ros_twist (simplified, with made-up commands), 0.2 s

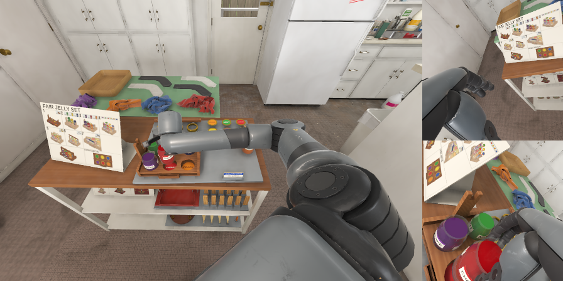R 609 -141 175, 0 0 -100, 100 2 0, 52, tips 17 11 124, 27 80 125, 6 79 124, -14 42 57. L 417 421 444, 0 0 -100, -100 0 0, 96, tips 17 13 122, 29 -106 123, 6 -107 125, -18 -107 121. Base. Head -35 46. Camera 117 -46 692, 57 -40 -72, -57 -82 0

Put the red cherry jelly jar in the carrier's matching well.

right_twist: {linear: {x: 0.002, y: 0.000, z: -0.097}, angular: {x: -0.03, y: 0.03, z: -0.01}}
right_gripper: {position: 0.037}
right_thumb: {thumb_x: 0.000, thumb_y: 0.000, thumb_z: 0.000}
right_index: {index_x: 0.000, index_y: 0.000, index_z: 0.000}
right_middle: {middle_x: 0.000, middle_y: 0.000, middle_z: 0.000}
right_ring: {ring_x: 0.000, ring_y: 0.000, ring_z: 0.000}
left_twist: {linear: {x: 0.000, y: 0.000, z: 0.000}, angular: {x: 0.00, y: 0.00, z: 0.00}}
left_gripper: {position: 0.096}
left_thumb: {thumb_x: 0.000, thumb_y: 0.000, thumb_z: 0.000}
left_index: {index_x: 0.000, index_y: 0.000, index_z: 0.000}
left_middle: {middle_x: 0.000, middle_y: 0.000, middle_z: 0.000}
left_ring: {ring_x: 0.000, ring_y: 0.000, ring_z: 0.000}
cmd_vel: {linear: {x: 0.000, y: 0.000}, angular: {z: 0.00}}
head: {pan: 0.00, tilt: 0.00}
